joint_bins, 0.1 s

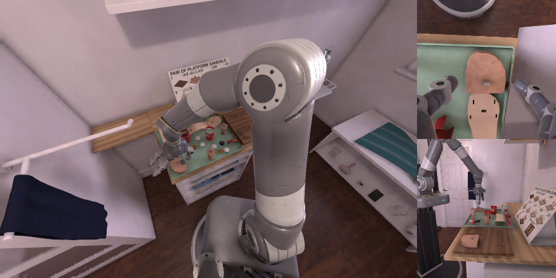R joints -24 24 33 121 -25 45 -72, 321 374 75, -5 7 -100, -56 82 8, 90, tips 0 -58 176, 30 122 159, 0 55 178, -30 125 157. Torso joints 814. Camera 11 168 757, 56 9 -82, 15 -99 0

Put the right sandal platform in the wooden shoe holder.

126 131 126 129 126 124 132 150 128 128 128 128 128 128 128 128 128 128 128 128 128
